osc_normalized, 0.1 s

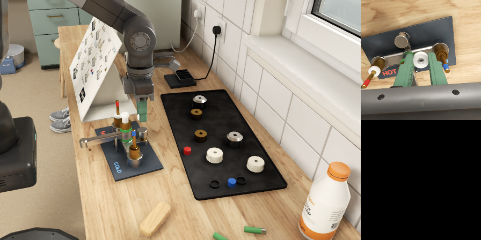R 475 -139 145, 0 0 -100, -6 -100 0, 22. Base. Camera 299 -918 670, 29 78 -56, 95 -32 4

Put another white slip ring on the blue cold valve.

[-0.060, -0.078, 0.026, 0.009, -0.003, -0.094, 1.00, 0.000, 0.000, 0.000]
